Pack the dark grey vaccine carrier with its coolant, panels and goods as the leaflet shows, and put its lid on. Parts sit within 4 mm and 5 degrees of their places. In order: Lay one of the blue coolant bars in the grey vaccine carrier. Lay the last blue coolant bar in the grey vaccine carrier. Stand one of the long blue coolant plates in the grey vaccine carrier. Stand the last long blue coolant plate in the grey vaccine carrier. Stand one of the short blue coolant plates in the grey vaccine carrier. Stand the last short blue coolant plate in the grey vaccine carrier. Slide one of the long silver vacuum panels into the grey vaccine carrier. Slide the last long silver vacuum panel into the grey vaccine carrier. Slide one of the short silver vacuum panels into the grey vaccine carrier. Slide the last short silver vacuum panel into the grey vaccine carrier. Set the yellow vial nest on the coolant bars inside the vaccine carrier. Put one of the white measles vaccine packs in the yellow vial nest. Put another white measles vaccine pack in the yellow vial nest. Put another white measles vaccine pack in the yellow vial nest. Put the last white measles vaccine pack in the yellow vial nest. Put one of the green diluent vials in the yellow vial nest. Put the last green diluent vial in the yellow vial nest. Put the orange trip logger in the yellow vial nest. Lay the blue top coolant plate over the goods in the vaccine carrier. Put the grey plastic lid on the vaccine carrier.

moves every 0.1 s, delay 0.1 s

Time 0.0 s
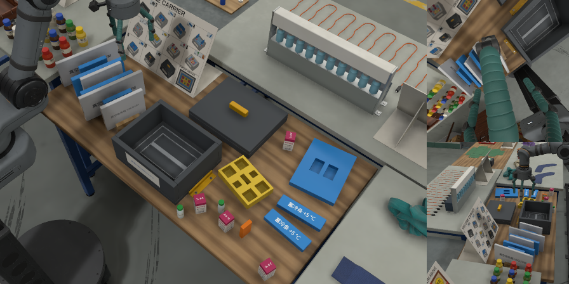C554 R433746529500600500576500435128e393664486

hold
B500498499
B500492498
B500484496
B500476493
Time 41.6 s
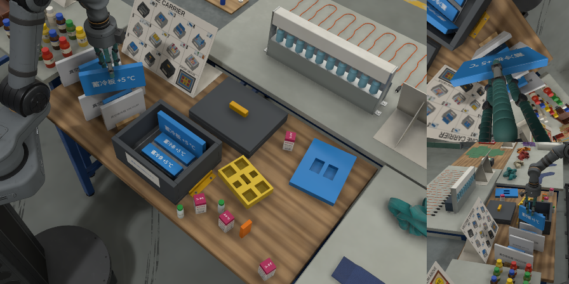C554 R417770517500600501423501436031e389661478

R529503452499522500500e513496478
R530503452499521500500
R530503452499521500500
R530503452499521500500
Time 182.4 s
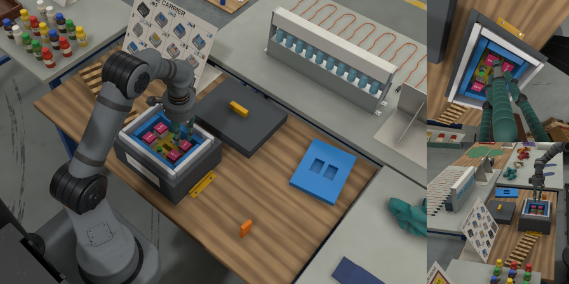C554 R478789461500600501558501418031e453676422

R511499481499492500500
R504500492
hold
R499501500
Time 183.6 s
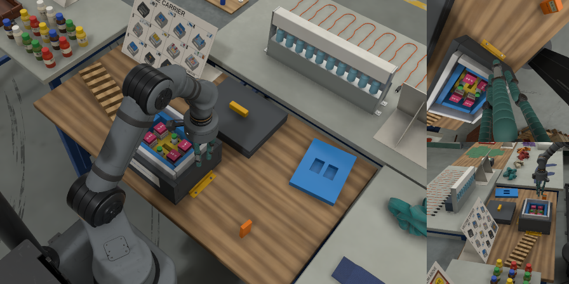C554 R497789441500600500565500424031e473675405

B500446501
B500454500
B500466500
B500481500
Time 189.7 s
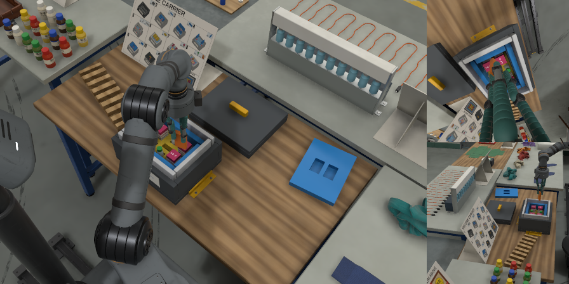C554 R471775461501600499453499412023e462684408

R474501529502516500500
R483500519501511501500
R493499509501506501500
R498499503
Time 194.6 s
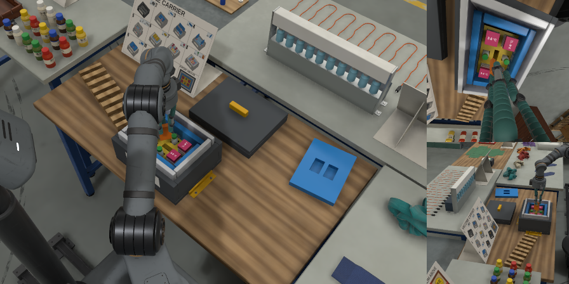C554 R461786473500600500544500410023e461693417

R500499501500461500500
R501499501499462500500
R501499501500462501500e502501501
R501499501500461501500
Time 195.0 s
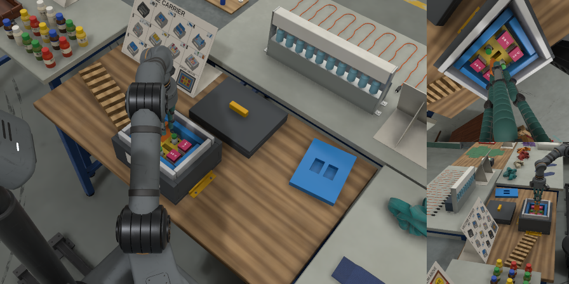C554 R462786473500600500586500449023e462692417

R500499500500461500500
R501499501500462500500
R501500501500462500500
R501499501500461500500
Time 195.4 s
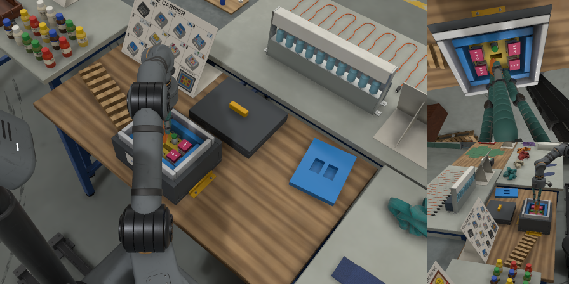C554 R462786473500600500600500503023e464692418

R500499501500461500500
R500499500500462501500
R501499501500462501500
R501498501500464500500
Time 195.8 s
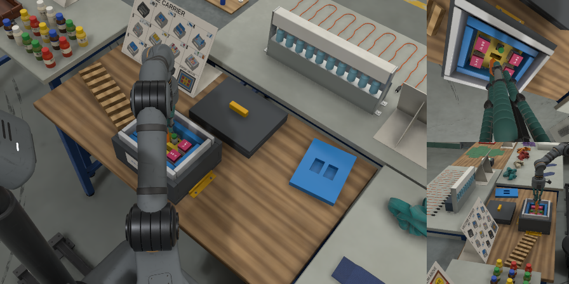C554 R462785474499600500582501557023e466691418

R500499500500477500500
hold
R500500500
R500500500500500500500
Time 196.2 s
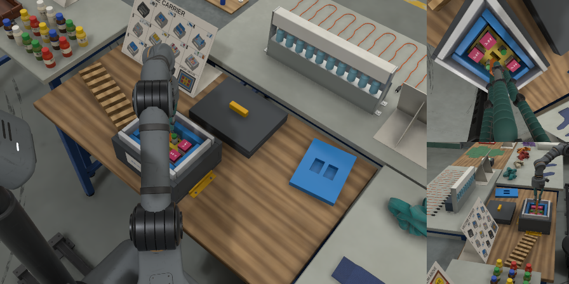C554 R462785474499600500569500573023e466691418

R501502500
R501509500501497500500
R501518500501495500500
R500525500500496500500
R500528501
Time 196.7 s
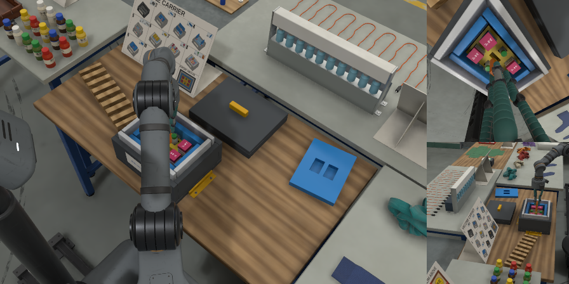C554 R462790474499600501565500576023e467694420

R500523501
R500516500
R500512499
R500511499
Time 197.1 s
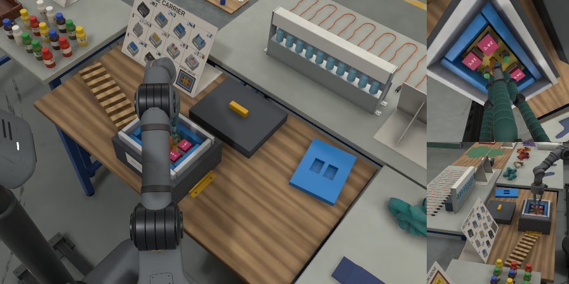C554 R462799474499600500565500576023e466698422

R500511500
R500511500
R500510501
R500508500
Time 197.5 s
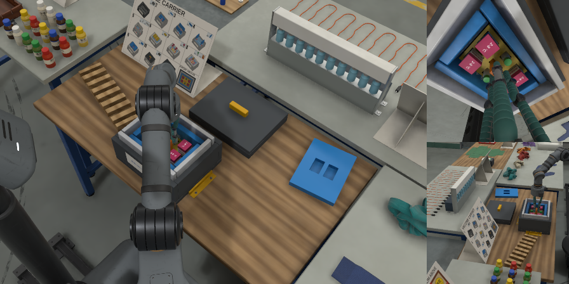C554 R462804474499600500565500576023e466701423

R500505500
hold
hold
R500500500500500500510
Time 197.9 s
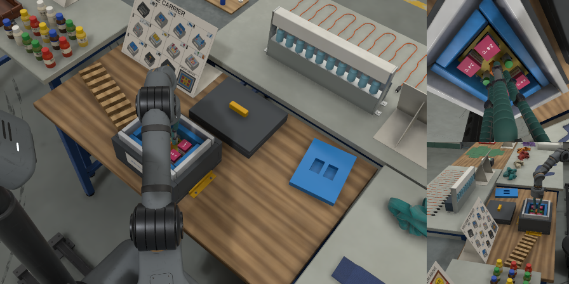C554 R462806474499600501565500576023e466702423

R500500500500500500503
R500496500
R500488500
R501480500
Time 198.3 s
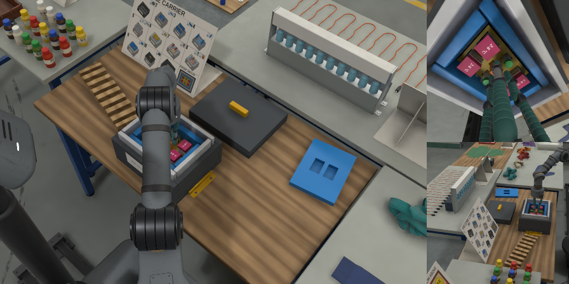C554 R462805474499600501565500576026e466700423

R502474499
R510470498500502500500
R523468495500506500500
R539475491500509500500
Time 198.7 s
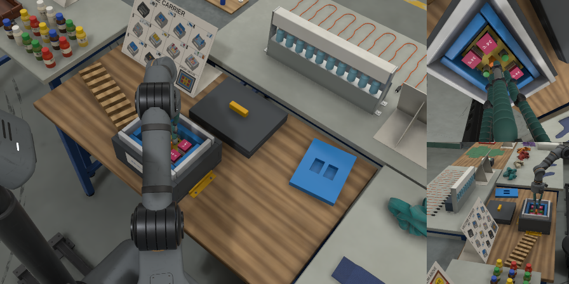C554 R465793473499600501566500575026e470692419

R549487489500512499500e524485491
R553497488500513499513e526491493
R552500488500513500500
R553500488500513500524
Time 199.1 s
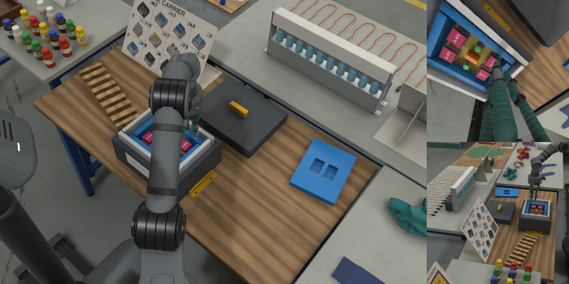C554 R486788469500600502578499562028e481686415

R555500488500513499500
R554500487500513499523
R553500488500513499500
R553500488500512500517
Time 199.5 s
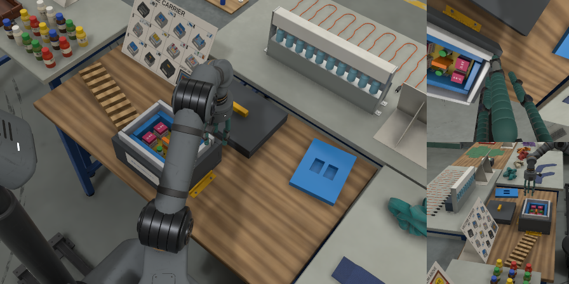C554 R509788463501600502589498546061e495686412

R554500488501512500500
R554500488501513499519
R553500487500513499500
R553500488500513500518
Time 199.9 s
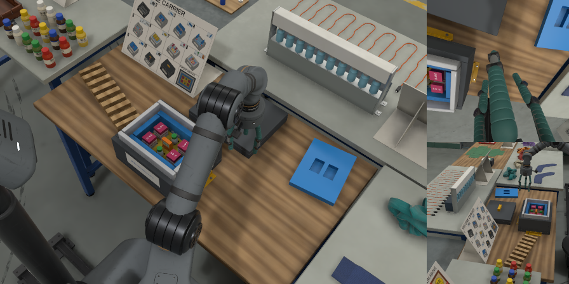C554 R532788458502600503596498528082e510687409

R554500488501513500500
R554502488501513499520
R553502488501513499500
R549506489501513500518
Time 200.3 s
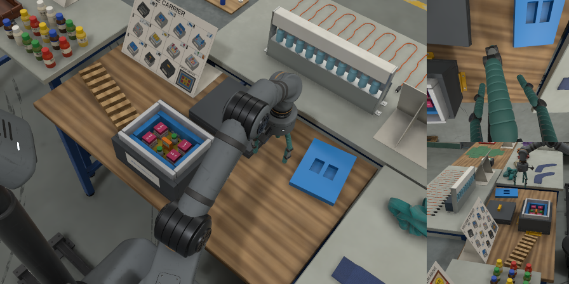C554 R555788452502600503600497509105e524693405

R545511490501513500500
R540518492501512499515
R535525493501510499500
R529534494501507499500
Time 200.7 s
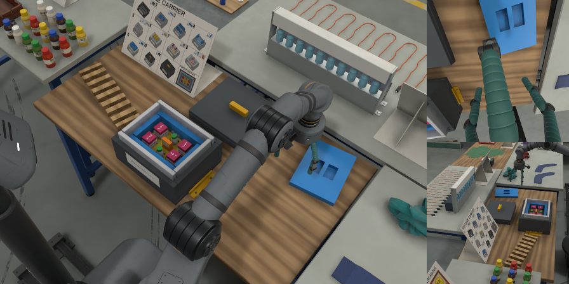C554 R574794448503600503600498490126e537703403

R524543495
R517549497
R509551500e506543501
R503545501
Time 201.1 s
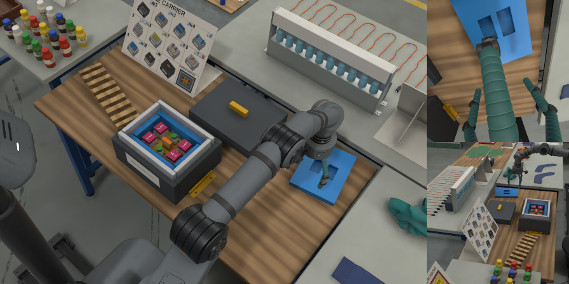C554 R583813446503600503599498486127e544721403

R500535502
R500521501
R501509500
hold
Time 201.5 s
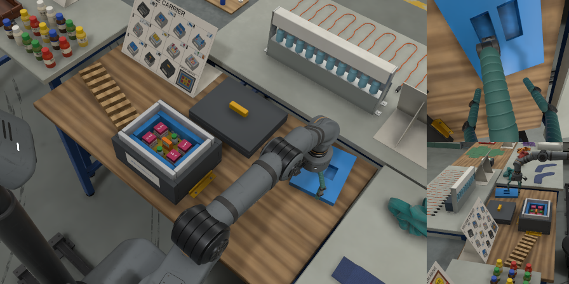C554 R583825446503600504599497486127e544729403

R499500501
hold
hold
hold
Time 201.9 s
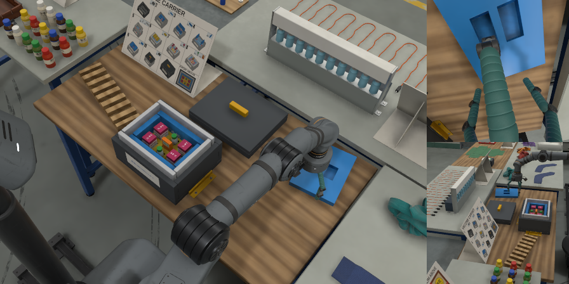C554 R583826446504600504599497486127e544729403

hold
hold
R503501497500493500500
R505504495500487500500
R505510496500490500500
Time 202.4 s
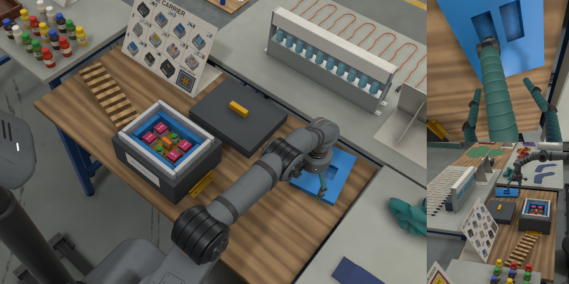C554 R584826445503600504600497496127e545729402

R502516498
R500515497
R497510496
R494504492499500500500
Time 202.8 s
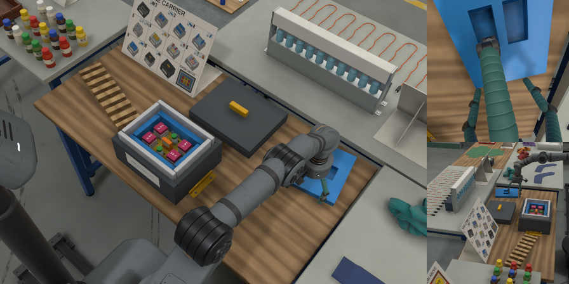C554 R585832444503600504600497499127e546733402

R489501486498500501500
R484500479497500502500
R480499474497500503500
R477499471
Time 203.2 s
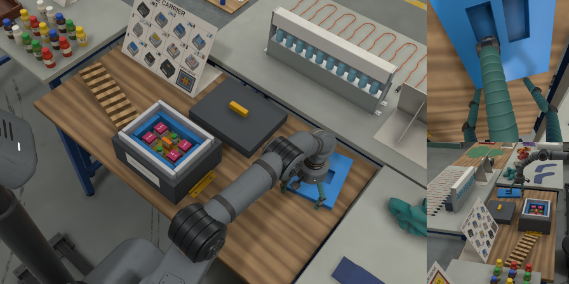C554 R579832437501600502600499499128e544724402

R475500468
R473500467e488475493
R474499468e488480492
R479495473
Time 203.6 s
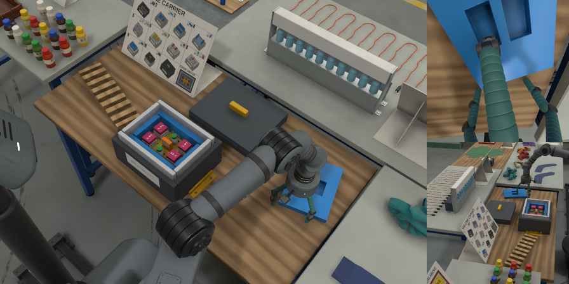C554 R569832424501600502600499499127e539713399

R486490481
R495485492
R501482501499501501488
R505485505499503501500
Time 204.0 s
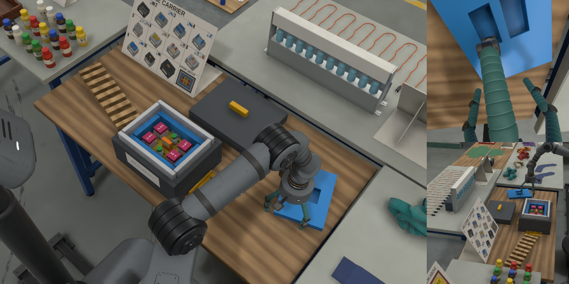C554 R566826419501600501600499499125e537706396

R507492507499505500477
R509496509500507500500
R509498510500507500479
R510498510500507500500
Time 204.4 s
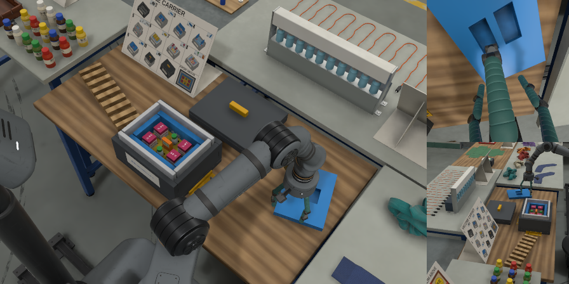C554 R569824423500600500599500490098e538706397

R510499510500507500481
R510499511500507500500
R510498510500507500480
R510498510500507500500
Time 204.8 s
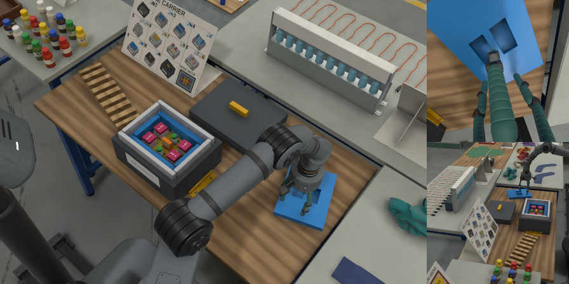C554 R573823427500600500598500479074e540710399

R510498510501507500481
R510499510501507500500
R510499510500507499481
R510498510500507499500
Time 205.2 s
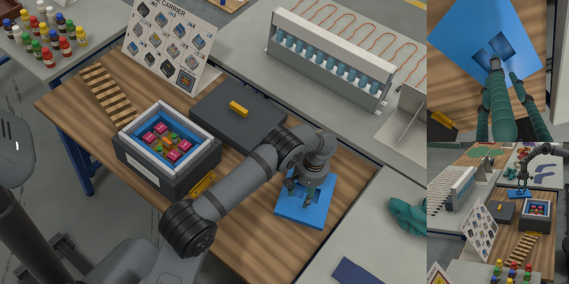C554 R577822431500600500595500469051e542714400

R510498510500507500480
R510498510501507500500
R509499509501506500500
R506499506
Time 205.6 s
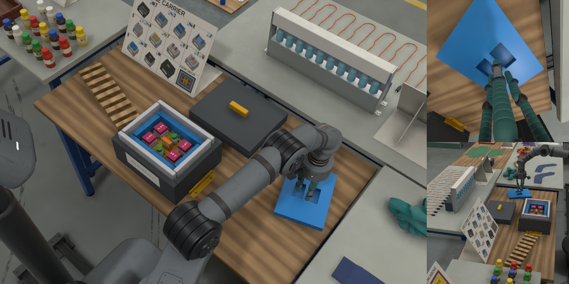C554 R581821435500600500591500459031e544718400

R502500502500501500500
hold
hold
R502502500500499500500
R503504501500497500500
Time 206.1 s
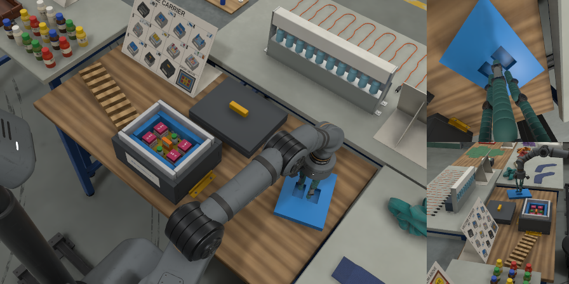C554 R582822436500600500591500459031e545719400

R504506501500496500500
R504506501500497500500
R504508501500498500500
R501510501
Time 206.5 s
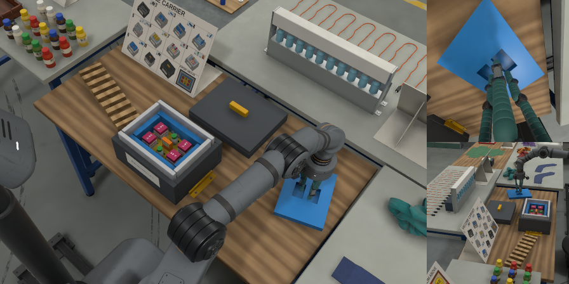C554 R584824436500600500593500463031e546723400

R501512500
R501512500501499499500
R500508500
R499503500500500500500
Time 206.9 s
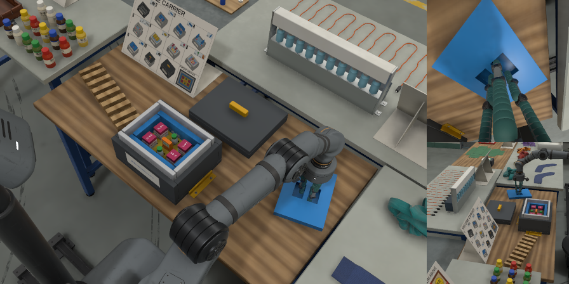C554 R584829436500600500593500464031e546727400

hold
R501500500500500500483
hold
R500500500
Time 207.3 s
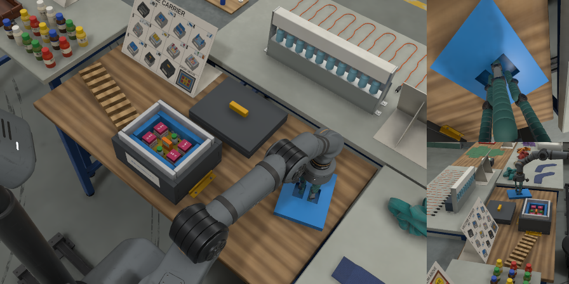C554 R584829436500600500593500464030e547727400

hold
hold
hold
hold
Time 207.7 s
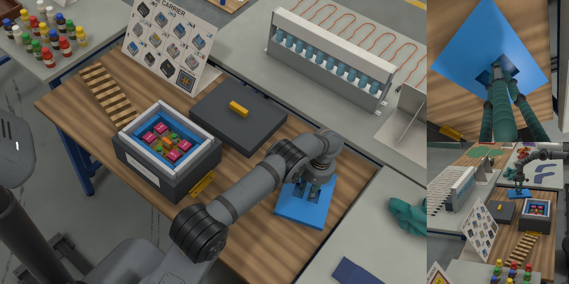C554 R584829436500600500593500464026e546727400

hold
R496493496500496500500
R491486491500491500500
R485476485500485500500
R479468479499480500500
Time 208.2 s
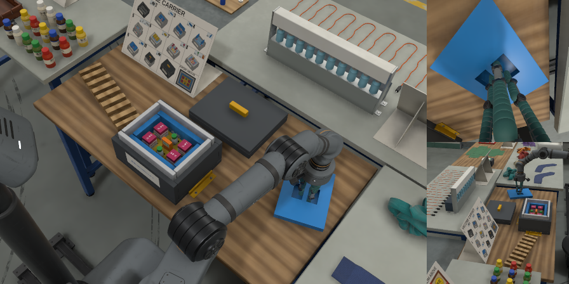C554 R582826434501600501596500473026e544717400

R476465475499477500500
R475467474499476501500
R475469474499476501500e482461487
R475469474499476501500
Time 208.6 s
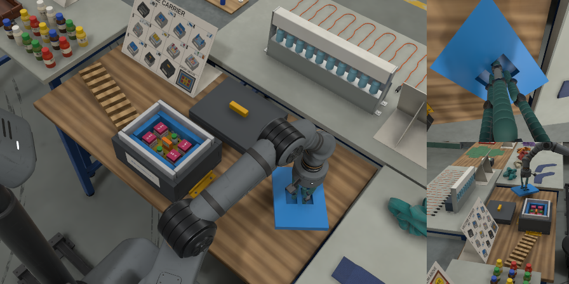C554 R572813423501600501600499507026e537697395

R474468475499476501500
R475468475499476501500
R476469475499476501500
R477469474499476501500
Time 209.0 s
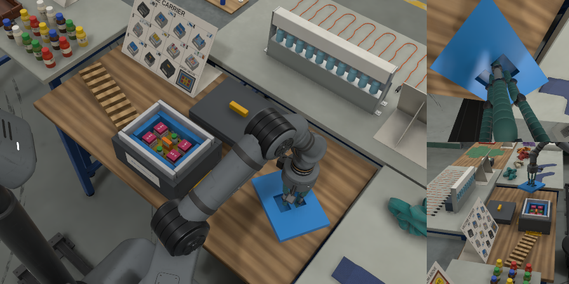C554 R561801413501600501591499542026e528681387

R476470475499476501500
R478472477499478500500
R482477482499483500500
R488483487499488501500
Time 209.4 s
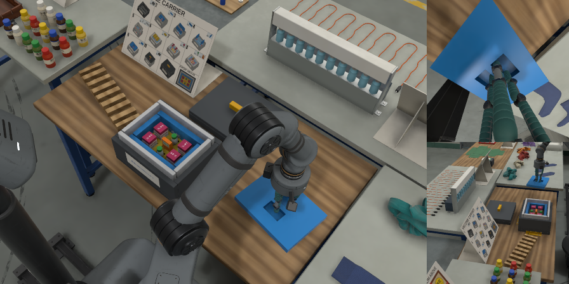C554 R551789403501600501571498570026e519669380

R494491493499493501500
hold
hold
hold
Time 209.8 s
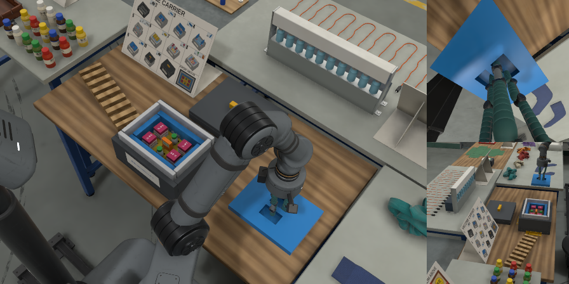C554 R549787400500600500565500576026e517668378

B500501500
B500506500
B500516500
B500528500
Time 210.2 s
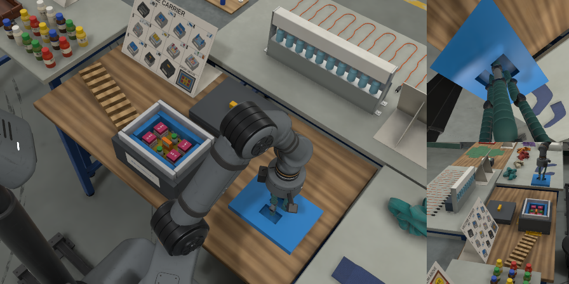C554 R548787401500600500565500576026e515668380

B500539500
B500548500
B500556500
B500562500
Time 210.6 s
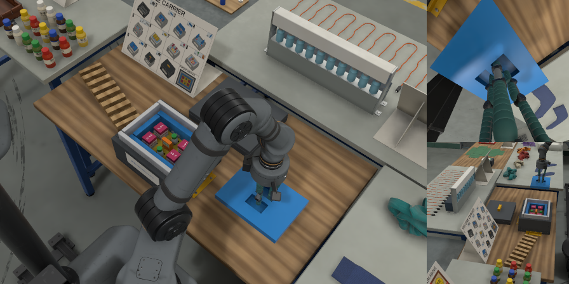C554 R534787413500600500565500576026e500668393

B500565500
B500566500
B500566500
B500564500
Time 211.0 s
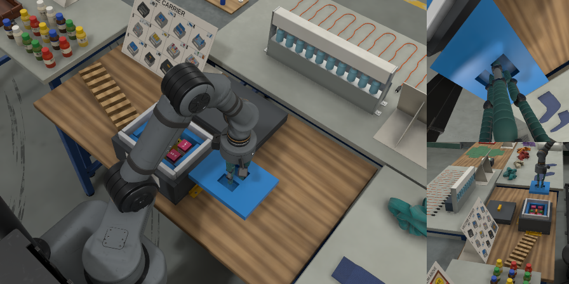C554 R513787431501600500565500576026e479668412

B500559500
B500552500
B500544500
B500534500
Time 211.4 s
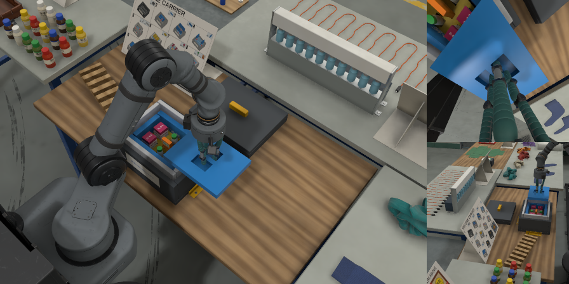C554 R494787448501600500565500576026e461668427

B500523500
B500512500
hold
hold
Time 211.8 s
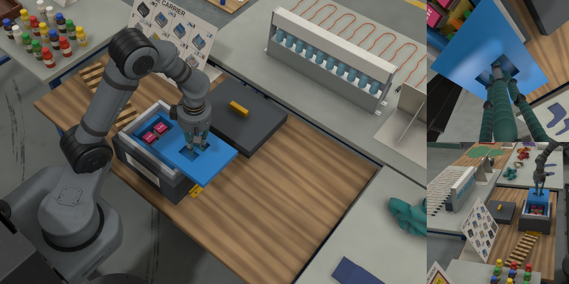C554 R488787453501600500565500576026e456668431

hold
hold
hold
hold
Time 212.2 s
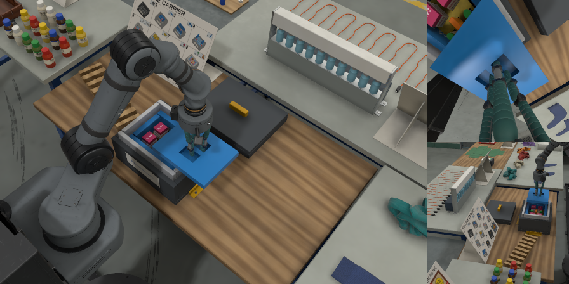C554 R488787453500600500565500576026e457668431

hold
R499498501
R492498506
R483497513
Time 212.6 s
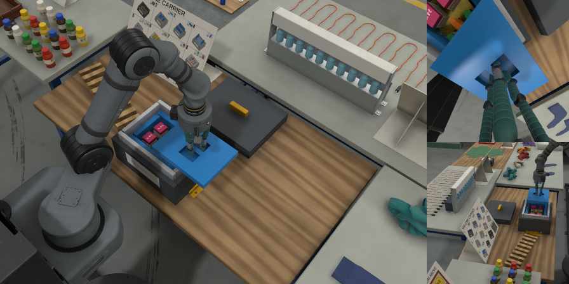C554 R487787454500600500565500576026e456668432

R472497522
R464498530
R461498533
R463498531
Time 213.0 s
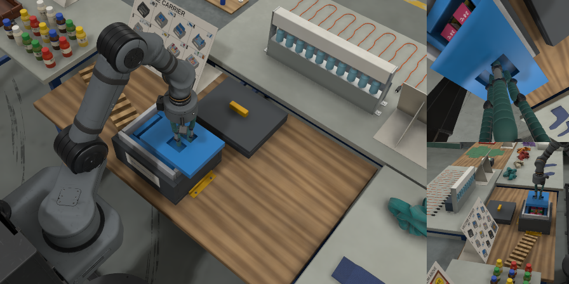C554 R473787466501600500565500576026e446668438

R471499523
R480501515
R489503509
R494506506
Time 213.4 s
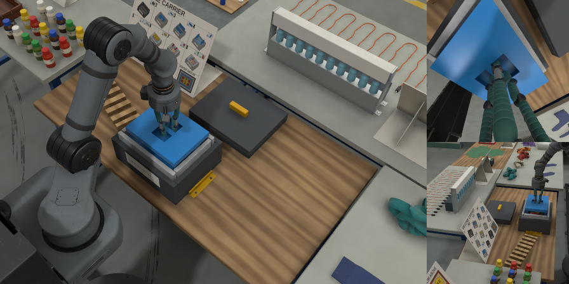C554 R464788473501600500565500576026e441669443

R497508503
R498509500
R500509499
R500509499
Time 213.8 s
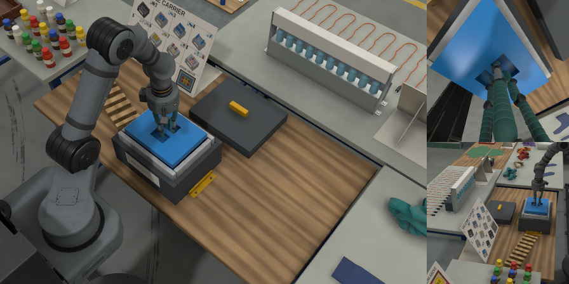C554 R463793474500600500565499576026e442672446

R500509499
R500508500
R499507499
R500506500
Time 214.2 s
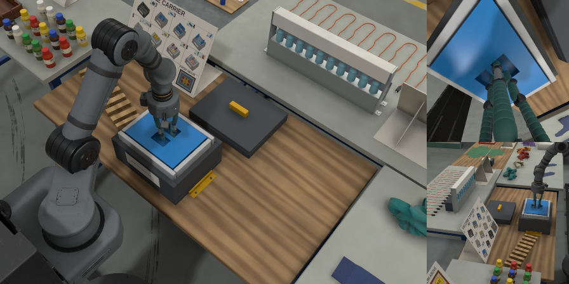C554 R463797474501600500565499576026e444674448

hold
hold
R500502500500500500510
R500502500500500500504
